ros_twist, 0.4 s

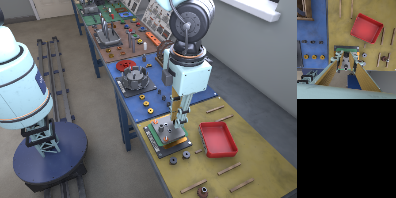R 604 -597 89, 1 0 -100, -9 -100 0, 24. Camera 344 -944 584, 29 66 -69, 92 -40 0

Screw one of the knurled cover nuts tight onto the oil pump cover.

twist: {linear: {x: 0.000, y: 0.000, z: 0.000}, angular: {x: 0.00, y: 0.00, z: -1.52}}
gripper: {position: 0.019}
